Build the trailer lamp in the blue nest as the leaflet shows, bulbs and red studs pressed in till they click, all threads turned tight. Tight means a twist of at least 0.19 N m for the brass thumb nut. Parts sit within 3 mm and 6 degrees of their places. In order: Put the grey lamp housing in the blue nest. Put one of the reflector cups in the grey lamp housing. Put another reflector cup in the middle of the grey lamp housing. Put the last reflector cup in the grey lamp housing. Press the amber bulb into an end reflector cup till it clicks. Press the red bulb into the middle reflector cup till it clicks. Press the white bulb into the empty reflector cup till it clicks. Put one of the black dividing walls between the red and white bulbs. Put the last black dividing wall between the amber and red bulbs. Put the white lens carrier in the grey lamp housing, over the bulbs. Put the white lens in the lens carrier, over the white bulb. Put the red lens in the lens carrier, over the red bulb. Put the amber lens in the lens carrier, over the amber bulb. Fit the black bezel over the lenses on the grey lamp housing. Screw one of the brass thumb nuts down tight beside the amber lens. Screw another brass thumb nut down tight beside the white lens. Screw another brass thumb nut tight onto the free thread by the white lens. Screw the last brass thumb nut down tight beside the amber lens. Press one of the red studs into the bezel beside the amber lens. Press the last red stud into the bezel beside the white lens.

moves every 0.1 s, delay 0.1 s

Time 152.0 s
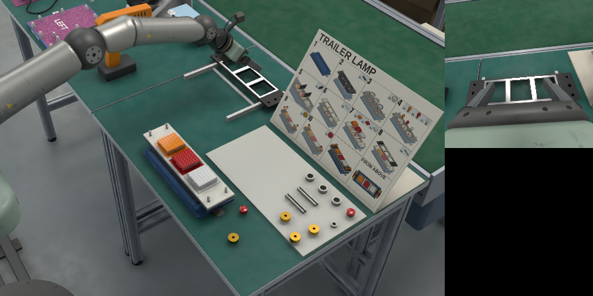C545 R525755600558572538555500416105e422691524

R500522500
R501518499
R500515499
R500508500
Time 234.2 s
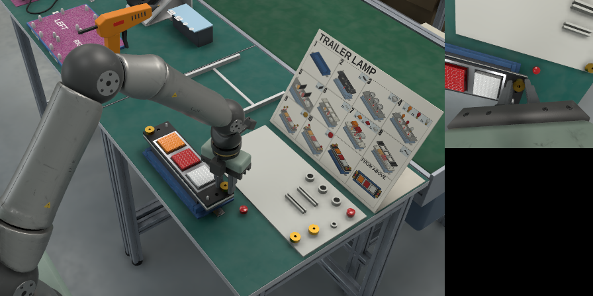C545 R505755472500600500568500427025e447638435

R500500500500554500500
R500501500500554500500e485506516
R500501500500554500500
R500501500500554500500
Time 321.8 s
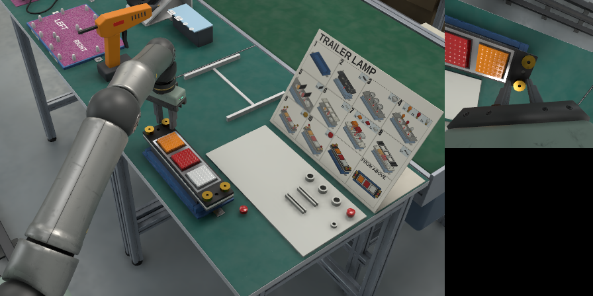C545 R466755530501600500415501553034e452670445

hold
hold
hold
R500500500500500500494
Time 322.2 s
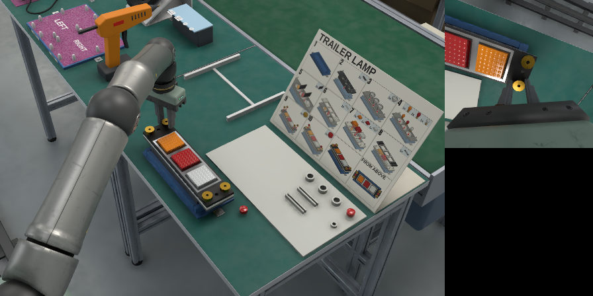C545 R466755531501600500415501553025e452670445

hold
hold
hold
hold
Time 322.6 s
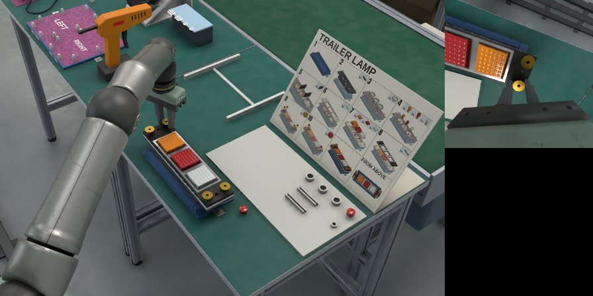C545 R466755531501600500415501553025e452670445

R500500500500504500500
R500500500500523500500
R500501500501544500500
R500501500501553500500
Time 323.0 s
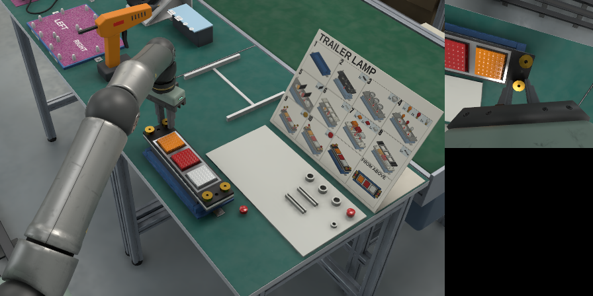C545 R466755531501600500424501565025e451670445

R500501500500554500500
R500501500500554500500
R500501500500554500500
R500501500500554500500
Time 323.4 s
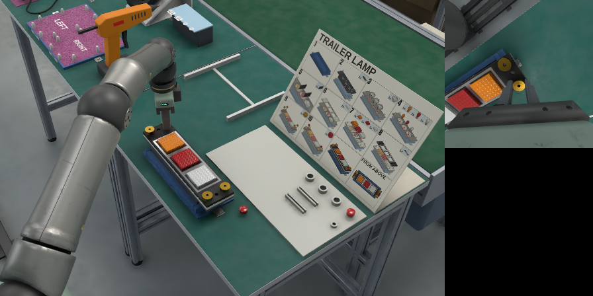C545 R466755531501600500497500600025e447669446

R500501500501554500500
R500501500501554500500e488499503
R500501500500554500500
R500501500500554500500
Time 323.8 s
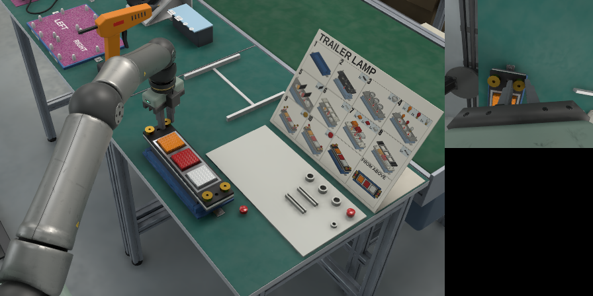C545 R466755531500600500579499561025e442669448

R500501500500554500500
R500501500500554500500
R500501500500554500500
R500501500500554500500
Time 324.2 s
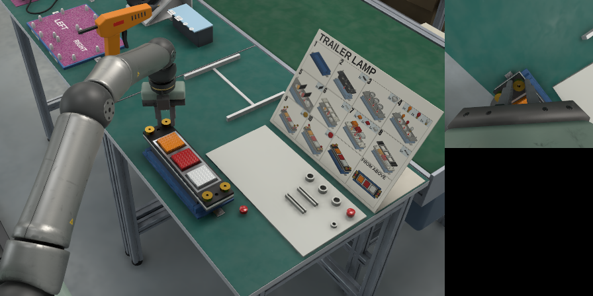C545 R466755531501600500598500483025e438670449

R500501500500554500500
R500501500501554500500
R500501500501554500500
R500501500500554500500e488504503
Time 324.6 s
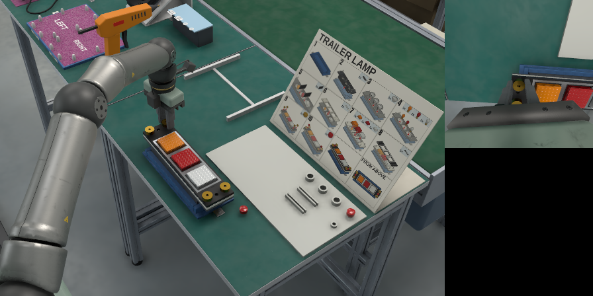C545 R466755531501600500553500415025e434671450

R500501500500554500500
R500501500500554500500
R500501500501554500500
R500501500501554500500
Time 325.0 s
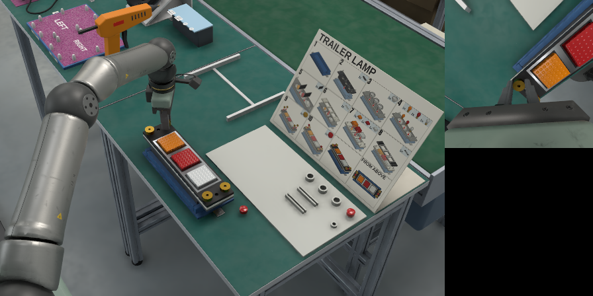C545 R466755531500600500473500404025e430672451

R500501500500555500500
R500501500500554500500
R500501500500550500510
R500501500500531500508
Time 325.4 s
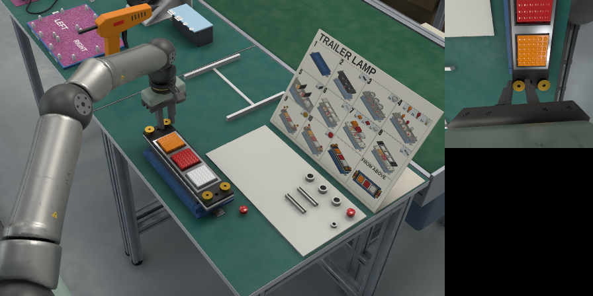C545 R466755531500600500415500447025e428674452

hold
hold
R500499500500497500500
R500499500500479500500
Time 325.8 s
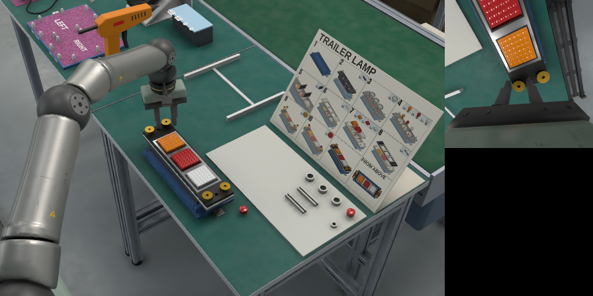C545 R466755531500600500404500472033e427674452

R500499500500459500500e503498499
R500500500500451500500
R500501500500450500500
R500500500500450500500
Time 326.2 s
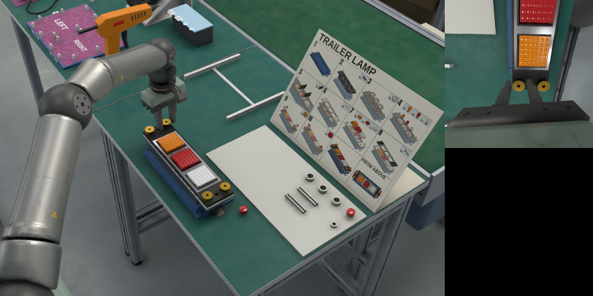C545 R466755531500600500438500422033e429673451

R500500500500450500500
R500499501500450500500
R501500500500450500500
R500500500500450500500
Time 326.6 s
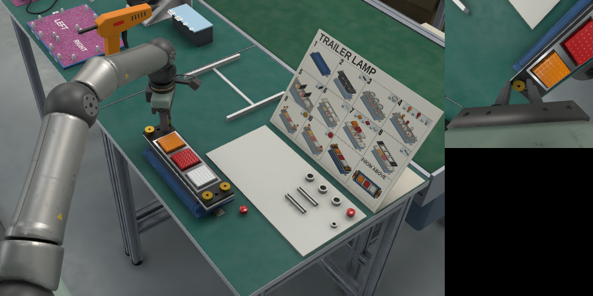C545 R466755531500600500511500401033e433671450

R499500500500450499500
R500500500500450499500
R500500500499450500500e506500498
R500500500499450500500
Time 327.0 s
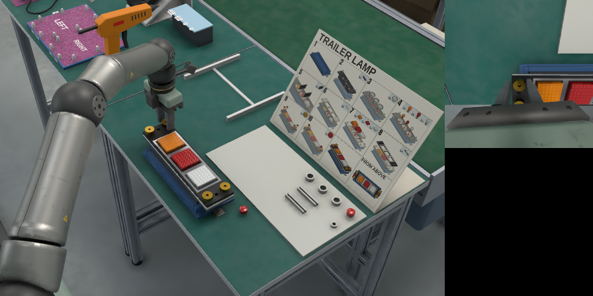C545 R466755531501600501571500429033e435670449

R499500500500450500500
R501499500500450500500
R500500500499450500500
R500501500499450500500
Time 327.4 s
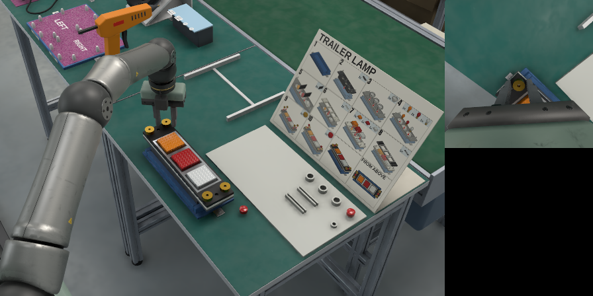C545 R466755531500600500600500499033e439669448

R500500500500450500500
R500500499500450500500
R500500500500450500500
R500500500500450500500
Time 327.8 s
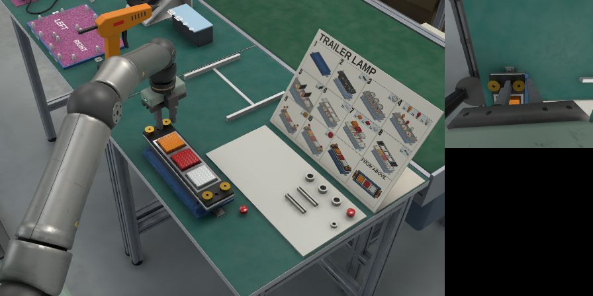C545 R466755531500600500572500569033e443669447

R500500500500450500500
R500499500500450500500e505500499
R500500500500454500500
R500500500500472500500
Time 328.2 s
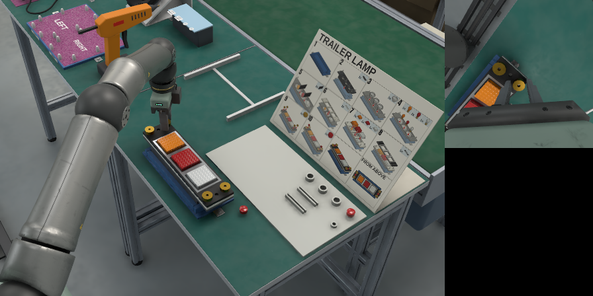C545 R466755531500600500503500600033e447669446

R501500500500491500500
hold
R499500500500500500487
hold
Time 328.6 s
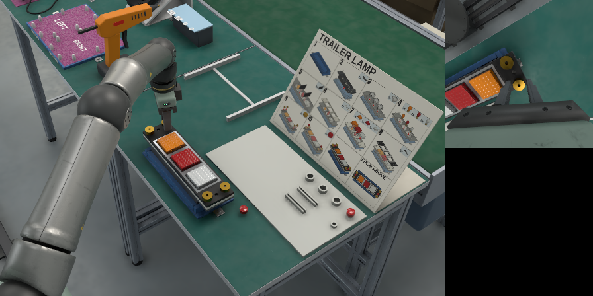C545 R466755531500600500478500598033e448669446

hold
hold
R500500500500500500494
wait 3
R500500500500523500500
R500500500500545500500
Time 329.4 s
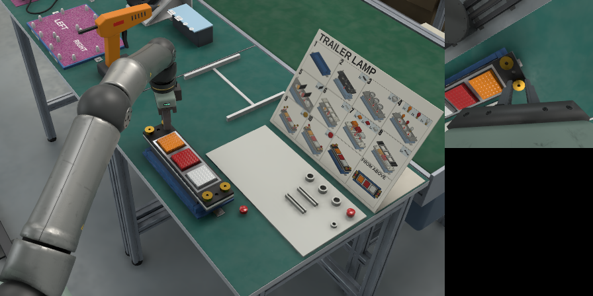C545 R466755531500600500478500597025e448669446

R500500500500552500500
R500500500500553500500
R500500500500553500500
R500500500500552500500
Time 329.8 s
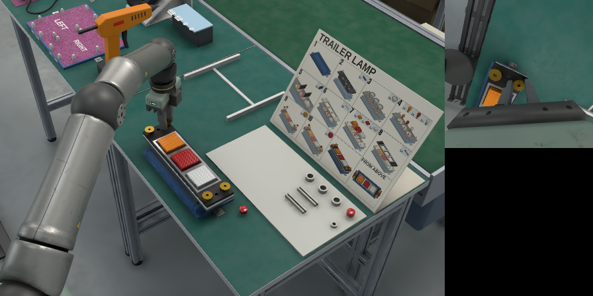C545 R466755531500600500551500586025e444669447

R500500500500552500500
R500500500500553500500
R500500500500553500500
R500500501500553500500
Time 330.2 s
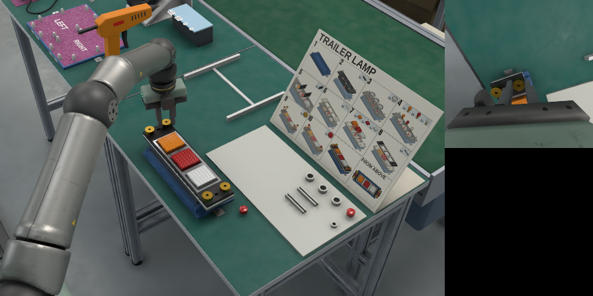C545 R466755530500600500597500523025e440669448

R500500501500553500500
R500500500500553500500
R500500500500552500500e487503503
R500500500500552499500
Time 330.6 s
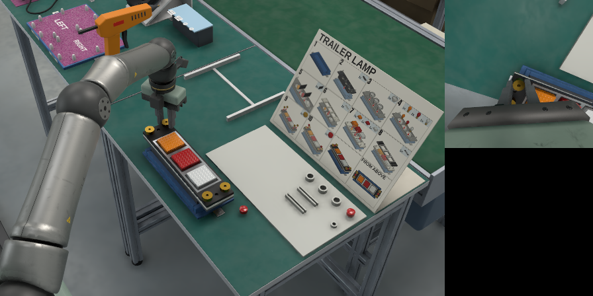C545 R466755531500600500577500436025e435671450

R500501500500553499500
R500501500500553500500
R500501500501553500500
R500501500501553500500
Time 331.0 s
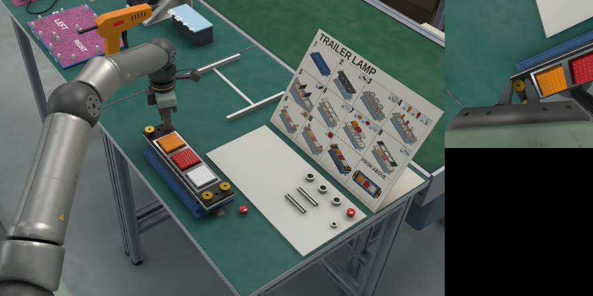C545 R466755531500600500506500400025e431672451

R500501500500553500500
R500501500500549500500
R500500500500530500500
R500500500500510500500
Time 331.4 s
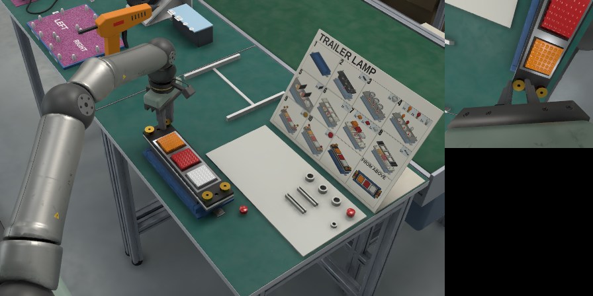C545 R466755531500600500441500419025e429673451

hold
hold
R500500500500521500500
R500501500500539500500
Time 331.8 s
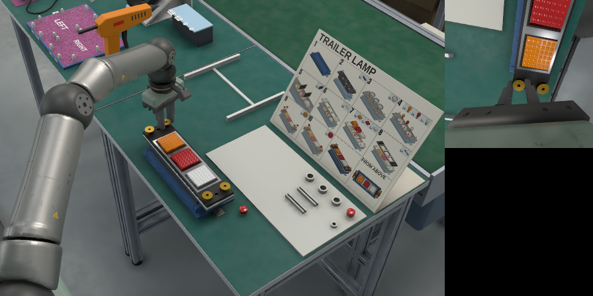C545 R466755531500600500431500428025e428674452

R500501500500528500500
hold
R500500500
hold
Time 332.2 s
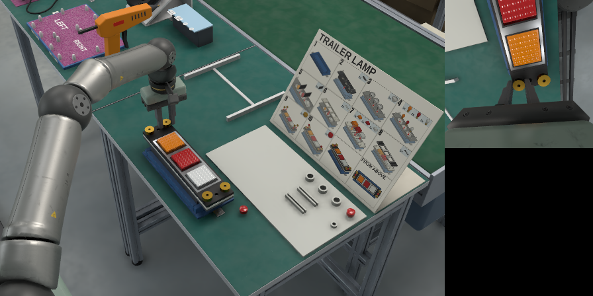C545 R466755531500600500411500455024e427674452

R500500500500503500500
R500500500500515500500
R500500500500526500500
R500500500500519500500
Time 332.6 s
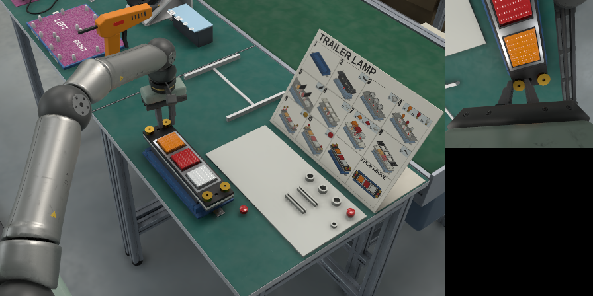C545 R466755531500600500405500469024e427675452

R500500500500507500500
hold
hold
R500500500500517500500
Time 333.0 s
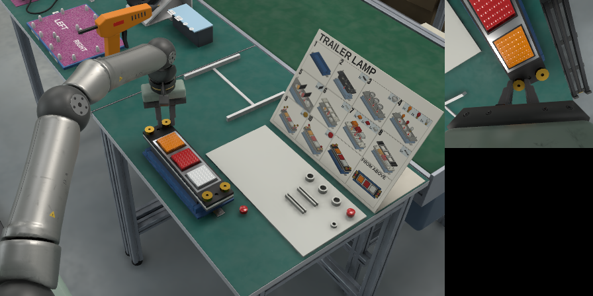C545 R466755531500600500402500480024e426675452

R500500500500530500500
R500500500500521500500e494504501
hold
R500501500500502499500
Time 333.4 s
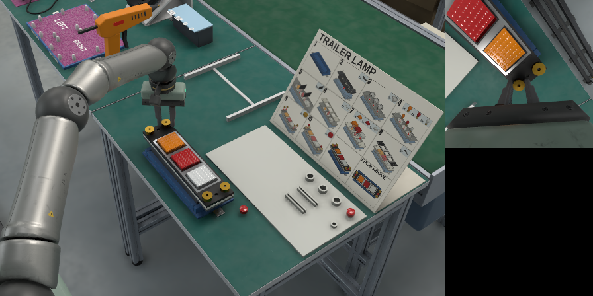C545 R466755531500600500400500508025e425676453

hold
hold
R500501500500500500510
R500501500500500500509
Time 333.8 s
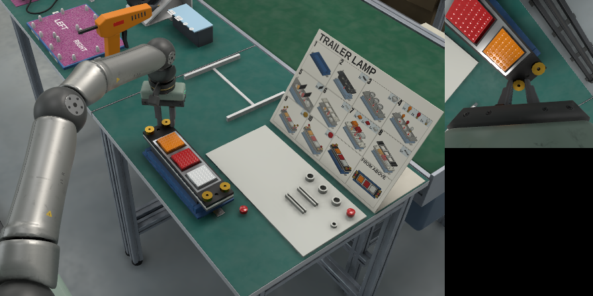C545 R466755531501600500400501509025e425676453

hold
hold
R500499500
hold
hold
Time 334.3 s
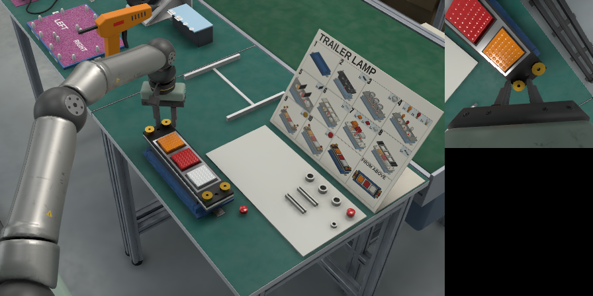C545 R466755531501600500400501509034e424676453

hold
R500490500
R501480498500499500500
R507479491500493500500
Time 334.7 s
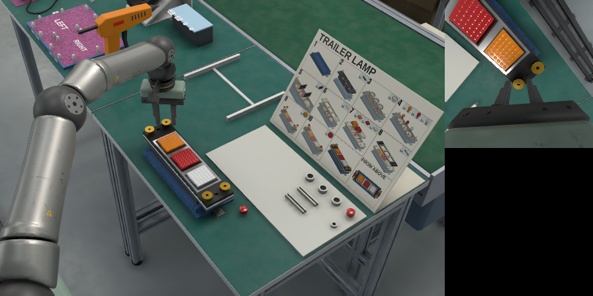C545 R466751530501600500400501508034e424674452

R514485483500485500500
R522489474500477500500
R527492468500471500500
R529495464499467500500
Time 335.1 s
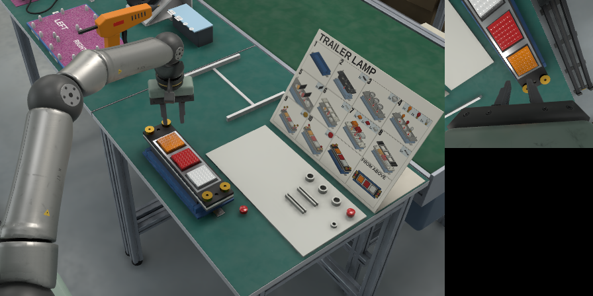C545 R475745519501600501403501475034e426662447

R531496463499465500500
R532498462500464500500
R532499461500464500500
R532500462499464500500
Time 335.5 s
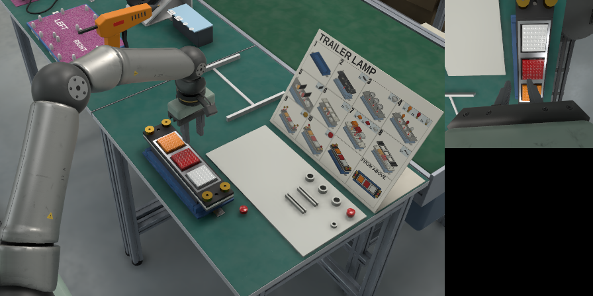C545 R489744502500600501431501428034e434650439

R532501462499464500500
R532502462500465500500e521486483
R531503462500465500500
R530506464499466500500
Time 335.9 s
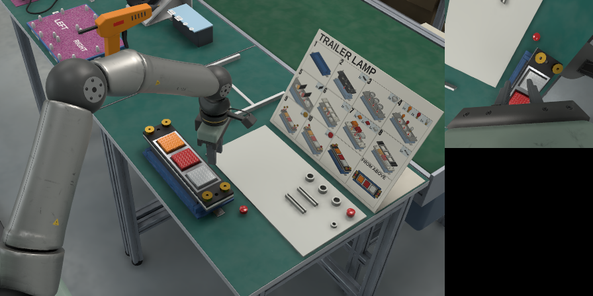C545 R501745487500600501472501404034e441645432

R529507466499469500500
R524508470500473500500
R520508475500477500500
R516510481499482500500
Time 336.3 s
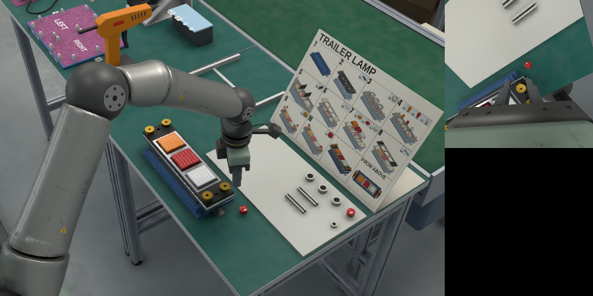C545 R512748472500600500517500401034e452641425

R511511487499487500500
R507510492500492500500
R503508496
R501504499500499500500
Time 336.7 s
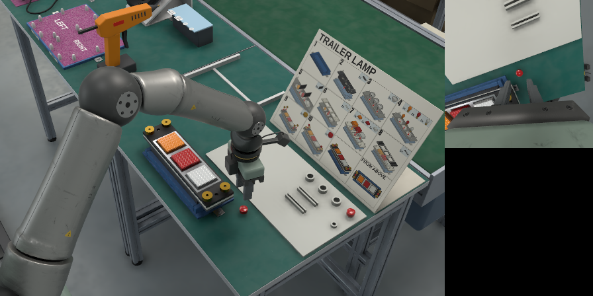C545 R517753467500600500534500406034e457642423

hold
hold
R500500500
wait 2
R501512500
R501523500
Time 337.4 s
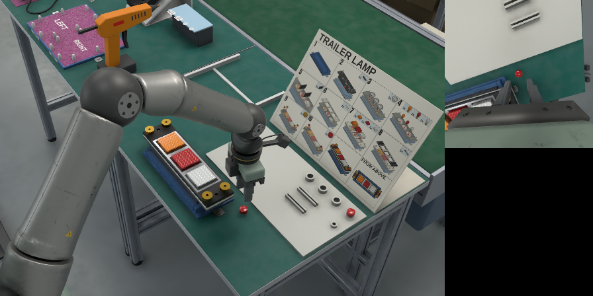C545 R517753467500600500534500406034e458642423

R500525500
R499521500
R500518499
R501516500
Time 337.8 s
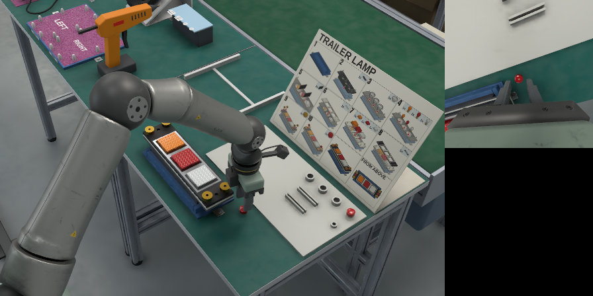C545 R517763467500600500534500406034e460647426

R500513500
R500510500
R500505500
hold
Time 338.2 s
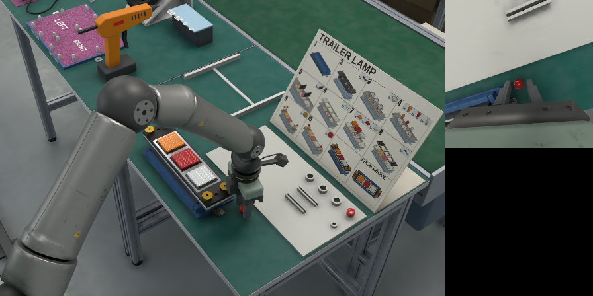C545 R517769467500600500534500406034e462650427

hold
R500500500500500500467
hold
hold
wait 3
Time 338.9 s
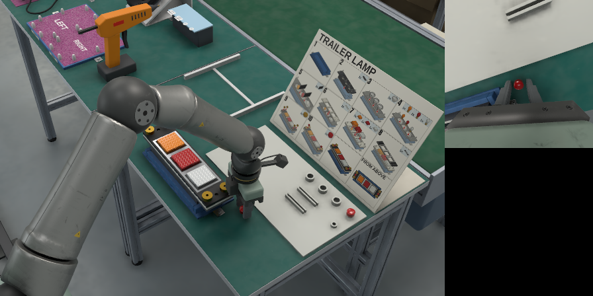C545 R517770467500600500534500406020e462651427

hold
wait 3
R500488500
R500476500
R499471499
